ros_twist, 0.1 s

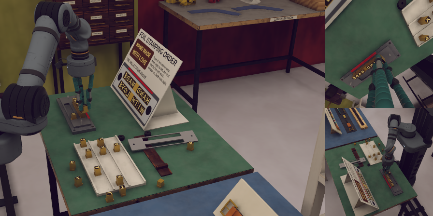R 425 257 65, 0 -1 -100, 7 -100 2, 21. Base. Camera 80 -1230 853, 37 81 -47, 91 -40 2

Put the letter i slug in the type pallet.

twist: {linear: {x: -0.113, y: 0.100, z: -0.008}, angular: {x: -0.02, y: 0.00, z: -0.21}}
gripper: {position: 0.015}
cmd_vel: {linear: {x: 0.000, y: 0.000}, angular: {z: 0.00}}
